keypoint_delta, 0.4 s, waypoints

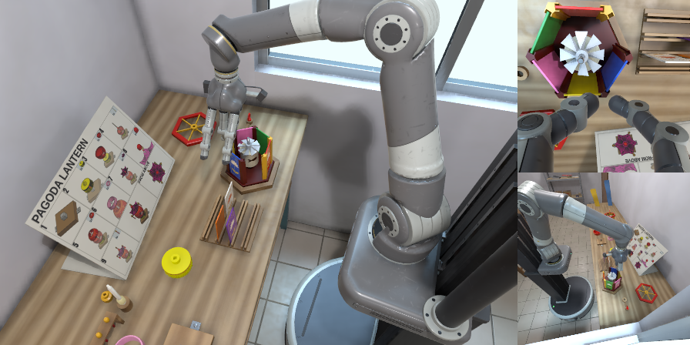R -99 770 736, -3 99 -10, -28 -10 -95, 10, tips 0 -18 176, 30 119 161, 0 16 178, -30 120 161. Base. Camera 970, -2 79 61, 100 2 0

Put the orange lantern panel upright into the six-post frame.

R494511421505500500471499511t500499500i500505495m500500500r500505496 B500500500
